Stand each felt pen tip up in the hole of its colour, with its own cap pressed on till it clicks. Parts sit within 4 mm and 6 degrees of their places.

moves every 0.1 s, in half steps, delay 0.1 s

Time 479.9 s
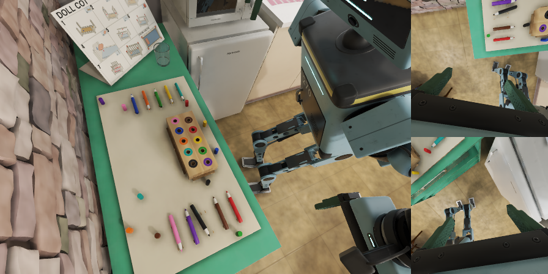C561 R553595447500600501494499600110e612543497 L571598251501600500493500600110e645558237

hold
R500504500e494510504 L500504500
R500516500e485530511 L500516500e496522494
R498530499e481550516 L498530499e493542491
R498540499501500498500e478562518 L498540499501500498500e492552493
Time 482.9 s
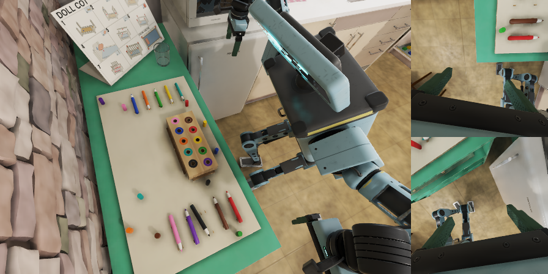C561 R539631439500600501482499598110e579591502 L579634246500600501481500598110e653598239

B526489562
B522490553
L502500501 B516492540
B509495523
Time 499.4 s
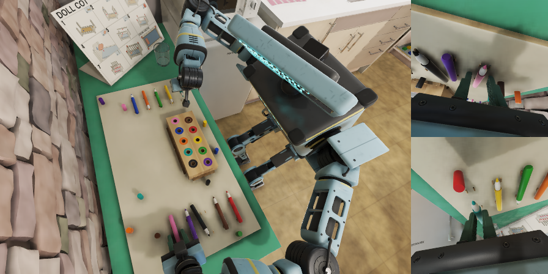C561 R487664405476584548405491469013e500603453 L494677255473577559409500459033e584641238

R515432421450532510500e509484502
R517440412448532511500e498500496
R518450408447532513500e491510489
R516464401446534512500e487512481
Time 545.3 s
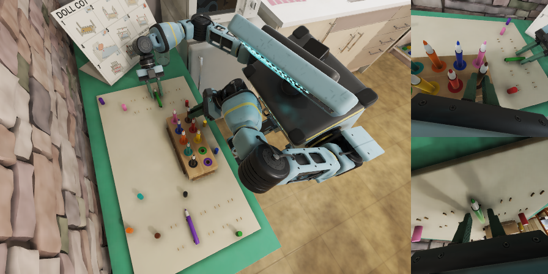C561 R460674398526577441592500540033e507635478 L499658362423564495493500600013e547607290

L500510500
L500510500
L500510500
hold
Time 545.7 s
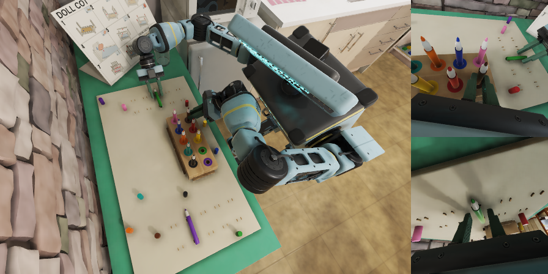C561 R460674398526577441592500540033e507635478 L499660362423564495493500600013e546609290

hold
R500500500500500500467 L500502500500500497520
hold
hold
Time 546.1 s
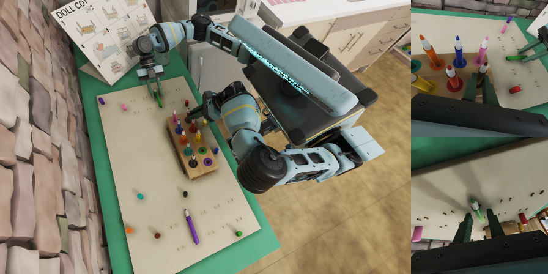C561 R460674398526577441592500540031e507635478 L499661362423564495493500600013e546609290

hold
hold
hold
L500498500
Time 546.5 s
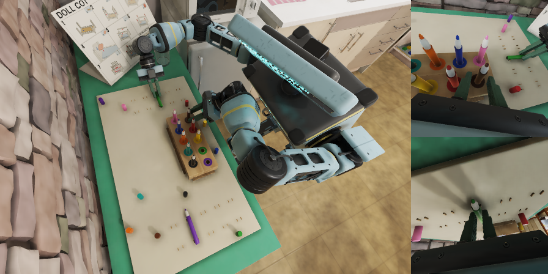C561 R460674398526577441592500540013e507635478 L499661362424565495493500600033e546609290

R500490500502498501500 L503490500
R500478500502496504500 L504478501e506482500
R504464498501492508500 L506460502e509472505
R512454495501486514500 L506442502e513466498
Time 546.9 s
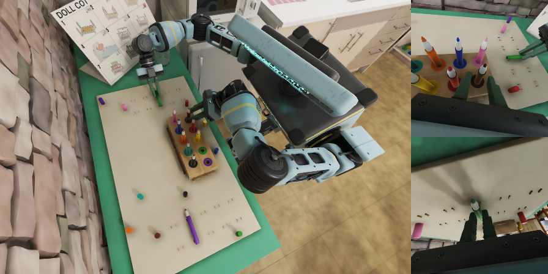C561 R460672398525577442591501541013e507634477 L499659362424565495493500600033e547607290

R529450490503474521500 L508426499e516462493
R543448484504464529500 L511422491497502497500e520460488
R556452477505456538500 L516434472492508488500e526466469
R566458475505450541500 L524450447488514480500e531478445
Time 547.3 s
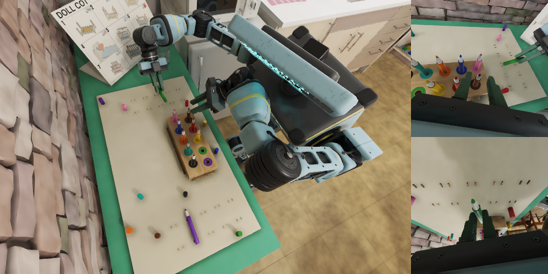C561 R466661396522582448581514557013e507630478 L501644362424565495494501600033e550599288

R569462472504448542500 L533474421483520470500e539488423
R569462472504448542500 L540494400477524462500
R567462473506450542500 L543504387472528458500
R564462470505450541500 L541510380472530456500
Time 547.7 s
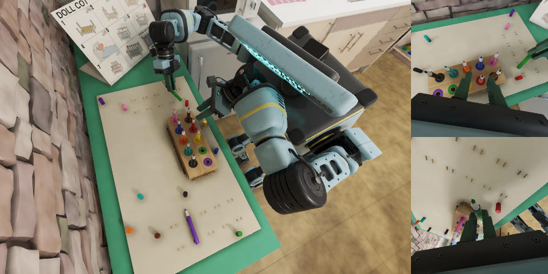C561 R481652390512590458545533583013e508626479 L508637346440579495509513599033e558596273

R565462466505450541500 L529514378472530453500
R565464463505450541500e487466476 L515518377470532451500e532516453
R564474449505450541500e478462461 L501524375469532450500e523514467
R561484434503452539500 L491526374469532450500e510518479
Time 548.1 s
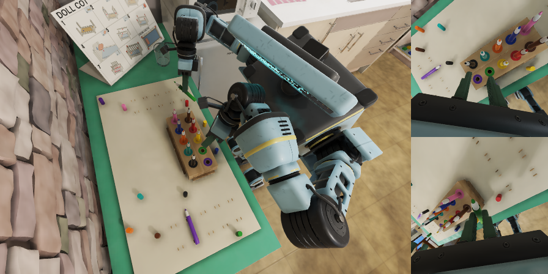C561 R495644383496593464499536593013e506621475 L514639319468594488539524589033e567600258

R555496416505454538500 L485526375468532452500e502512491
R553506403504456535500 L481526377469532453500e500494503
R553510393503456537500 L480528378469532453500e497482513
R553510390502456538500 L480536384469532453500e488486521
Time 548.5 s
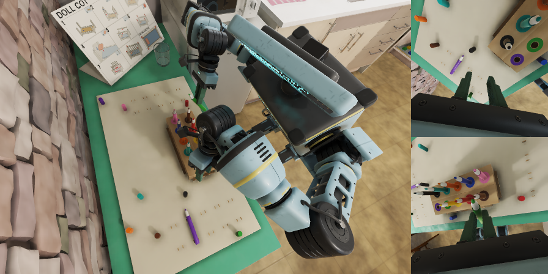C561 R508643366482591464457526587013e498613457 L512645292499596471568522570033e569602256

R550512391502460538500 L477552397471530457500e475506523
R541510396500466537500 L473564414474526462500e467512530
R521508407492480538500 L475570437479522469500e464520530
R496504424483496535500 L481564460482516477500
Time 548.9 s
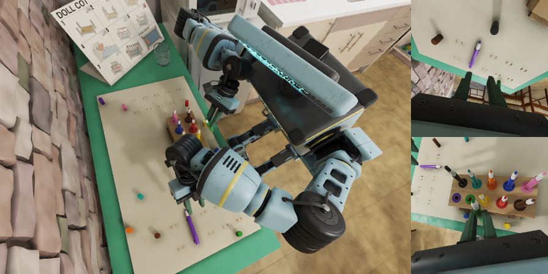C561 R518645345469586459431509571013e494606429 L508653272519586453585510552033e564602261

R477504447479508532500 L487548478488512487500
R469504466478514523500 L492528491492508494500
R477506483483514514500 L497512497
R485506493491508508500 L500504500498500499500
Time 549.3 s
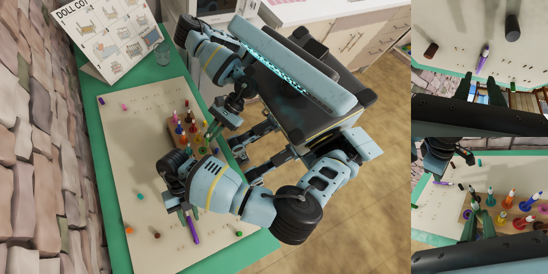C561 R516646329448569449429499571013e495605416 L505665263526577442591501541033e559607264

R493502496496504505500
hold
hold
hold
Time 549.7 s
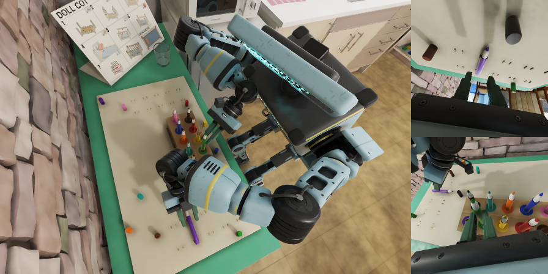C561 R514647328444564448432500574013e495606414 L505666263527576441591500541033e559608264

R500504500 L500502500
R500508500 L501508498
R502510501 L501512498
R502510501 L501510498
R502510501 L501510498
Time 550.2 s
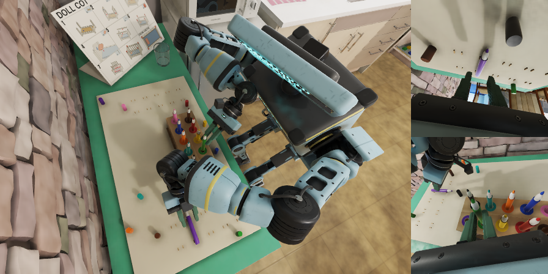C561 R514649328443564448432500574013e495606414 L505667263526576441591500541033e559608264

R500510500 L501512498
R500512500 L501512498
R500512500 L501510498
R500510500 L501510496
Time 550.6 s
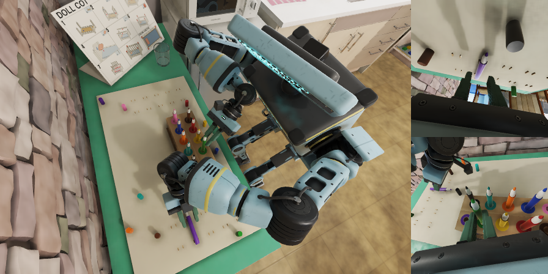C561 R514651328444564448432500574013e494608414 L505670263526576441591500541033e559610263

R500510500 L501510496
R500510500 L501510498
R500510500 L501510498
R500510500 L501510498
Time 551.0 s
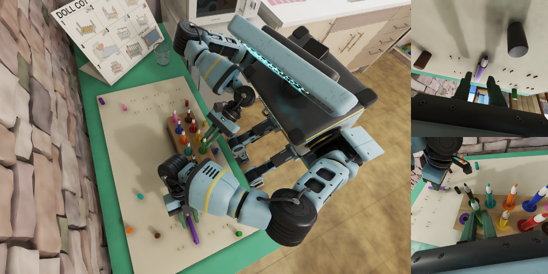C561 R514653328444564448432500574013e494609413 L505672262526576441591500541033e559611263

R500510500e500498500 L500510497
R500510500 L500510497
R500510500 L501510498
R500510500 L501508498
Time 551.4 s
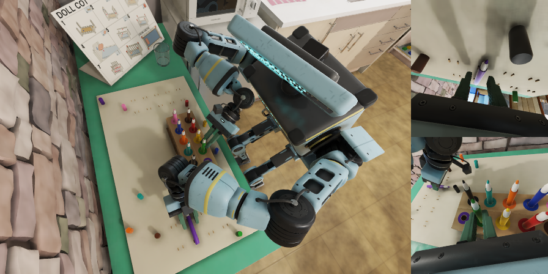C561 R514655328443564448432500574013e494610413 L506674262526576441591500541033e559612262

R500510500 L500504500
R500510500
R500510500
R500510500
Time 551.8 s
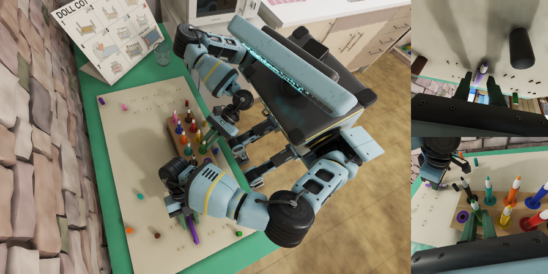C561 R514657328444564448432500574013e494611413 L506675262526576441591500541033e559613262

R500510500
R500508500
hold
hold
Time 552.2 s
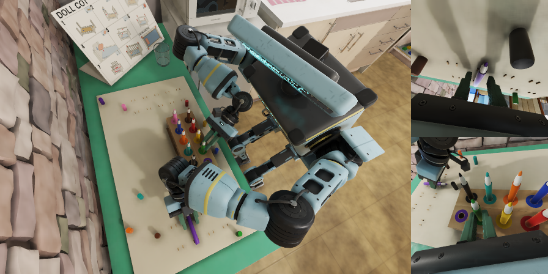C561 R514660328443564448432500574013e493613412 L506675262526576441591500541033e559613262

hold
hold
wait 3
R500502500501500498520 L500500500500500500467
hold
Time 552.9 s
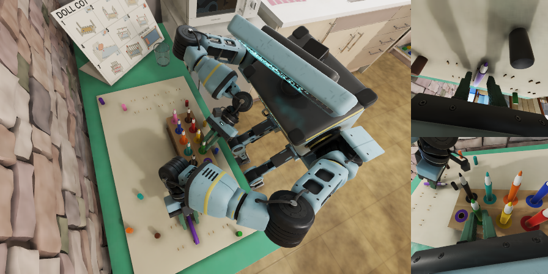C561 R514660328443564448432500574013e493613412 L506675262526576441591500541033e559613262

hold
hold
hold
hold
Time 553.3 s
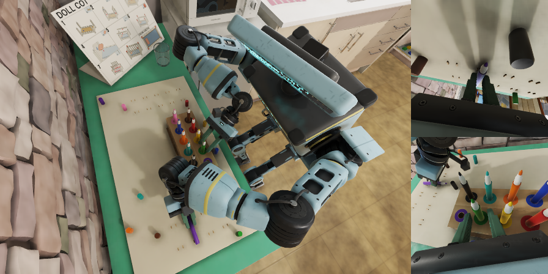C561 R514660328444565448432500574033e493613412 L506675262526576441591500541013e559613262

hold
hold
R503498503 L500498500502500501500
R508494506 L500488500502498504500
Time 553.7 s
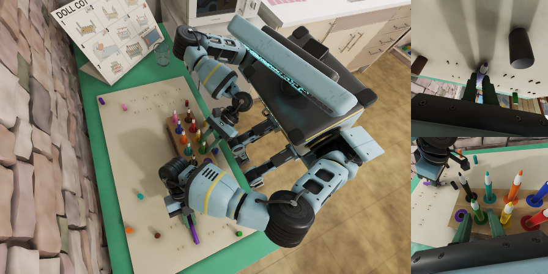C561 R514660328444565449432500574033e493613412 L506675262526576441591500541013e559613262

R514486514 L500476503504492511500
R521476525501502498500 L501464508507486519500e516472490
R525472539505504494500 L504458519511480525500
R521472552510508482500e503474534 L508456533514472536500
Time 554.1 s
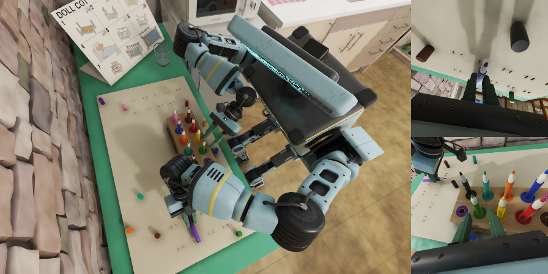C561 R518656332444566449433500574033e494611413 L506669263522581446587508548013e561609260

R508476565515514476500e501478548 L512462547518468544500
R487478571515516476500e500486568 L515470557519464545500
R469478574513516482500e500496581 L515476565520462548500
R458476577510518488500e504496585 L517476570521462549500
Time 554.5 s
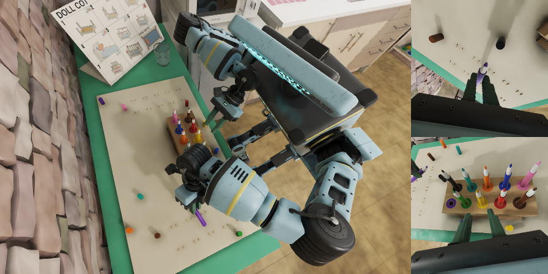C561 R518651347451578462441503581033e494606424 L509662274505592461566526570013e569604254

R460478579509520492500e508496580 L517476570521462549500
R472486576511522491500e511496567 L517476567521462549500e529498478
R486494566510522488500 L517476564520462548500e520512480
R495498546509516489500 L515476563521460549500e514508486
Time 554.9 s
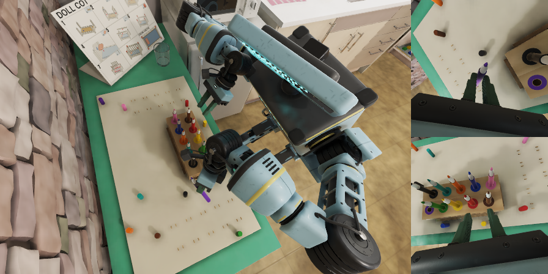C561 R511647363453585475454501589033e495606441 L512656289478594473531534589013e577601249

R499500526506510492500 L515474563521460549500e505504494
R501500511 L516472561520462551500e493512499
L516474561521462549500
L516476561521462549500
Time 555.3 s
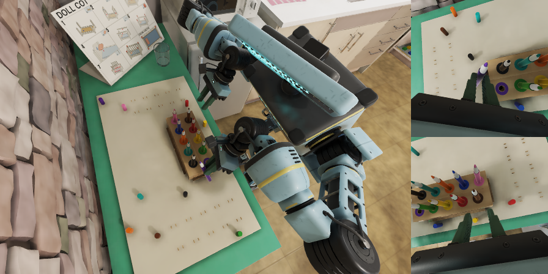C561 R511647368456587481460500592033e497605446 L516651303450583476493524597013e578603247

L514478554519464545500
L512490544516470537500
L508500531511478527500
L506508515507486516500
